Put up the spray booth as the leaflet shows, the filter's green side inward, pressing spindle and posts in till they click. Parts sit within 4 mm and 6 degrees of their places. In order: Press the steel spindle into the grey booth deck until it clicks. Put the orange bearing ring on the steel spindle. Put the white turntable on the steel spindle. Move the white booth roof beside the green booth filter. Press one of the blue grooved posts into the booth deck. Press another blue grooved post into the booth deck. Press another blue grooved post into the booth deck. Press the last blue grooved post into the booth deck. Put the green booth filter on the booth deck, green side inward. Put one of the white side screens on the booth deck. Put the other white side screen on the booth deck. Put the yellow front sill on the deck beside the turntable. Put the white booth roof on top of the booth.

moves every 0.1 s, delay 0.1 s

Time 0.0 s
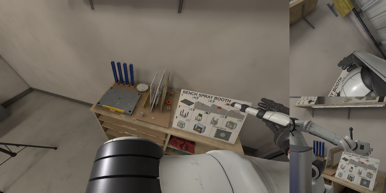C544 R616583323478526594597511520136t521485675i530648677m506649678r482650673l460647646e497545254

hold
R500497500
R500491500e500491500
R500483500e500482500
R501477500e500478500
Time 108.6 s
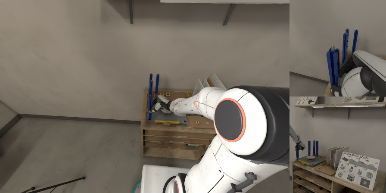C544 R516657379443582508511499599006t522547676i522585678m509564589r486561579l469559572e545534270

hold
R499500501
R498502502
R498503502
R499503500
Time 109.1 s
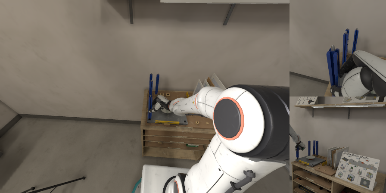C544 R515657380443582507511499599006t522547676i522585678m509564589r486561579l469559572e545534271

R500503499
R500504499
R501504499
R501504499
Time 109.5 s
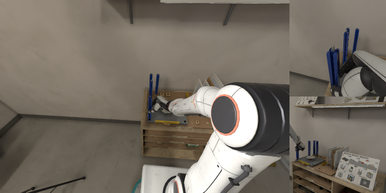C544 R515659380443582507511499599006t522547676i522585678m509564589r486561579l469559572e545534273

R501504499
R501504499
R501504499
R501504498501501501500
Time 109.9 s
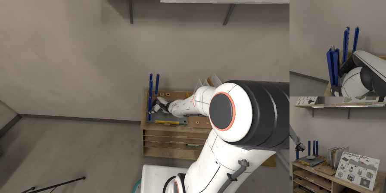C544 R515661380443582507511499599006t522547676i522585678m509564589r486561579l469559572e546535275

R501504498
R501504498501500500500
R501505498
R501505498
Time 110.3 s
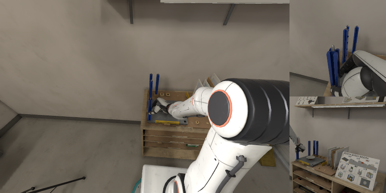C544 R515663380443581509512498599006t522547676i522585678m509564589r486561579l469559572e546535277

R501506498
R500508498
R500510498
R500512497
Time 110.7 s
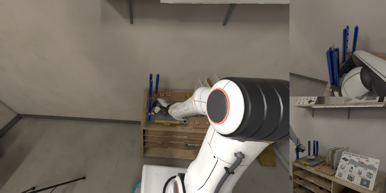C544 R516664380442581510512497599006t523547676i522585678m509564589r486561579l469559572e546536278

R500499500500500500500t502536485
R500499499
hold
hold
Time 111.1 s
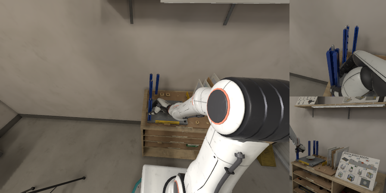C544 R516664380442581510512496599006t523547676i522585678m509564589r486561579l469559572e546536278

hold
hold
R501499499
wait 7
Rt503534487i506466486
Rt501517495i503483495
Rt499500500i499500500
Rt499499500i498501500r501500500l499500500
Rt499499500i499501500
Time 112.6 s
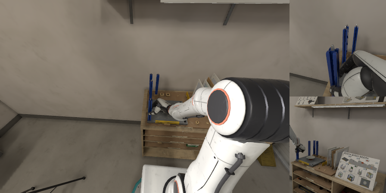C544 R516664380442581510512497599008t523546677i523586679m509564589r486561579l469559572e546535278

Rt500499499i500501499
Rt500497499i500502499r499500500l501500500
Rt500491499i500509499m500500503r499497504l502497503
Rt499490500i499512500m500498510r499497509l501499504
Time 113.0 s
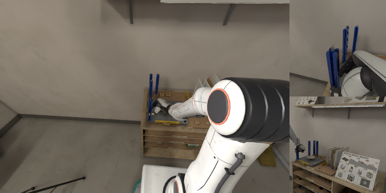C544 R516664380442581510512497599011t523544676i522589678m509564589r487561579l468559572e546535278

Rt499493500i499507500m500499507r500497509l501498508
Rt499498501m500499509r500499503l501499505
Ri500499500m499500508r500500503l500500502
Rr500500503l500500502
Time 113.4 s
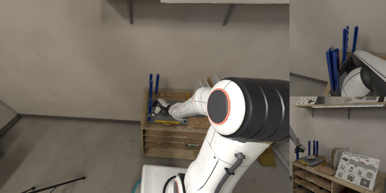C544 R516664380442581510512497599025t522534676i521599678m509562598r486557588l469556580e546535278

Rr500501505
Rm500500502r500500503l501500502
Rt500499500i500500501r500500502l501500502
R501499499t500498500i500501500l501500502
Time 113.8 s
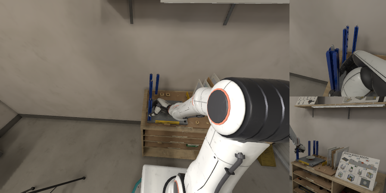C544 R516664380442581510512497599025t521534677i521599678m509562605r486557593l469556582e546535278

R504499499
R509497500499500500500l500499502
R515494501
R520493504
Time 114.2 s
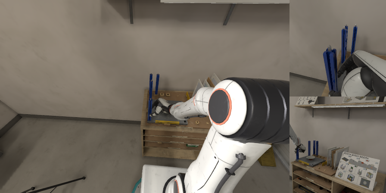C544 R518663380442581509512497599027t521533677i522600678m509562605r486557594l470556584e547535277

R523493509
R524494517
R526495525
R524497532
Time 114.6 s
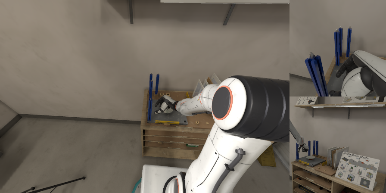C544 R529661385442581509512498599027t521533677i522600678m509562605r486557594l469555585e549536279

R520499539
R516501545
R514502549
R512502551
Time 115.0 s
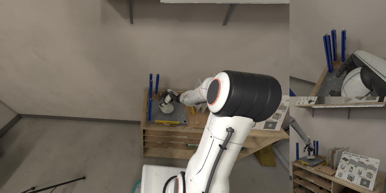C544 R537661403442581507511499599027t521533677i522600678m509562605r486557594l469555585e554541291

R511501551501501499500
R510501551
R510501551
R510501551
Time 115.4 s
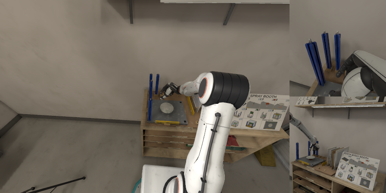C544 R542663425442581506510500599027t521533677i522600678m509562605r486557594l469555585e557551306

R510500551
R509500548
R508500544502501500500
R507500537
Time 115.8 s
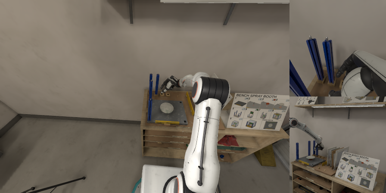C544 R547664446443582506510500599027t521533677i522600678m509562605r486557594l469555585e561564320

R505500531
R503499522
R501499515
R500498508
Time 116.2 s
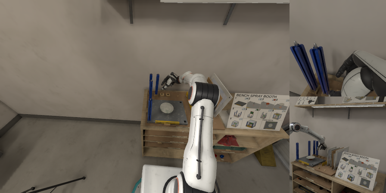C544 R550664458443582506511500599027t521533677i522600678m509562605r486557594l469555585e562576328

hold
R500498500
hold
R500499499500500500500
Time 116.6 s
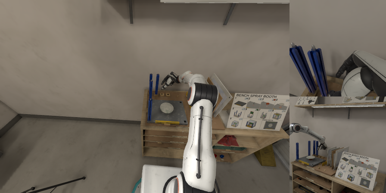C544 R550664460443582508511499599027t521533677i522600678m509562605r486557594l469555585e562577329

hold
R499499499
R496499499
R493499500
R487499500500500499500
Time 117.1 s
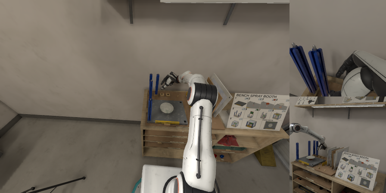C544 R549664460443582507511499599027t521533677i522600678m509562605r486557594l469555585e562577329

R483499499
R481499499
R481500499
R485501499
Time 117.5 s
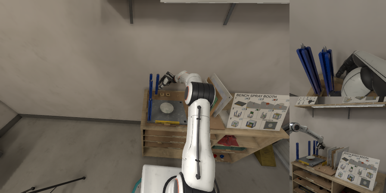C544 R542664461443582507511499599027t521533677i522600678m509562605r486557594l469555585e559576329

R490501500
R494500500
R496500499
hold
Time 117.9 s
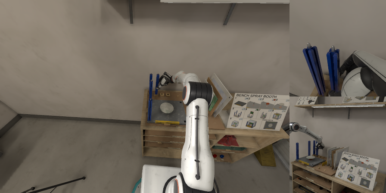C544 R538665461443582507511499599027t521533677i522600678m509562605r486557594l469555585e557576329

hold
Rt500501500
Rt500506500i500496500
hold
Rt500505500i500495500
Rt500505500i500495500
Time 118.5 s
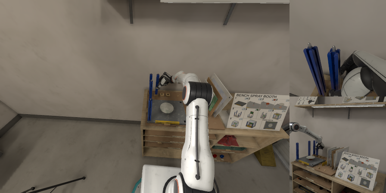C544 R537665461443582507511499599021t521537677i522598678m509562605r486557594l469555585e557576329

Rt500505500i500495500
Rt500505500i500495500
Rt500504500i500495500
Rt500505500i500495500
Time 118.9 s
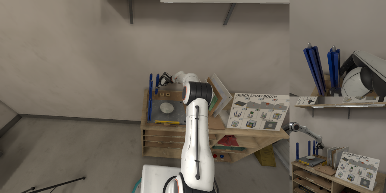C544 R537665461443582507511499599012t522543677i522592678m509562605r486557594l469555585e557576329

Rt500505500i500495500
Rt500501500i500498500
Rt501514495i502485495m500500498r500500498l501500498
Rt502528489i504472489m500499495r500500496l501501496
Rt504536485i506465485r500500496
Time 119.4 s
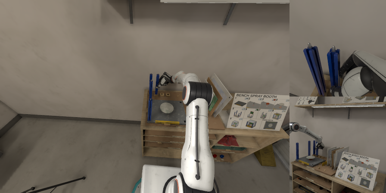C544 R537665461443582507511499599007t522547677i522588678m509562605r486557593l470555584e557576329

Rm500500495r500500496l501501496
Rt504535486i506466485m500500495r500500496l501501496
Rr500500496
Ri504465485m500500496r500501496l500501497
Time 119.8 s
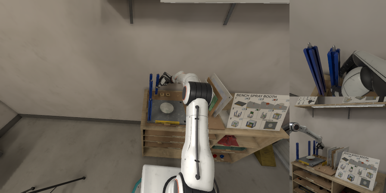C544 R537665461443582507511499599004t522549676i525587678m509562598r486557588l470557579e557576329

Rm500500496r500501496l500501497
hold
Rt505535486m500501496r499501497l500501497
R501498499
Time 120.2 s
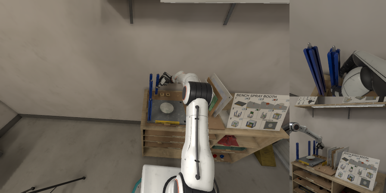C544 R537665461443582507511499599004t521548676i522586678m509561593r486558583l470558575e556576329

R501496499m500501497r499502498l500501498
R500493499m500502498
R501488499
R502485497r500502499
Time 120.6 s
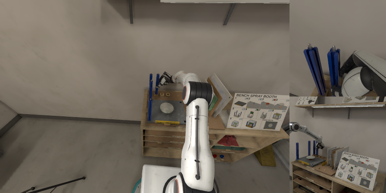C544 R537664461443582507511499599005t521548676i522586678m509563589r486560580l469559573e556575329

R506481494
R510481489
R516481484
R521482480
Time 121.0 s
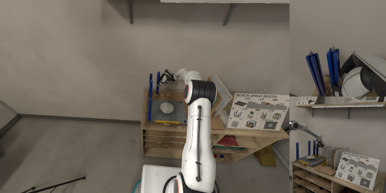C544 R539658459443582508511499599006t521548676i522586678m509564589r486561580l469559572e557571326

R527483474
R533486468
R536489465
R537490464
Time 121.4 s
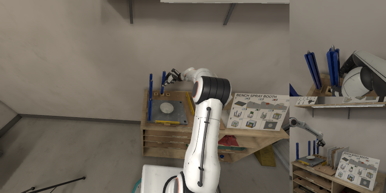C544 R551651448444582508512498599006t521548676i522586678m509564589r486561580l469559572e561561318

R538491462
R536492462
R533495459
R530497457
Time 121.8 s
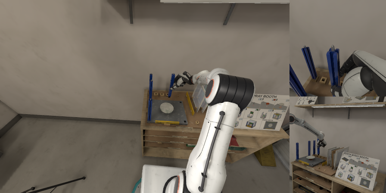C544 R567647432444582509512498599006t521548676i522586678m509564589r486561580l469559572e566554308

R526501455
R523504453
R519507452
R516509450
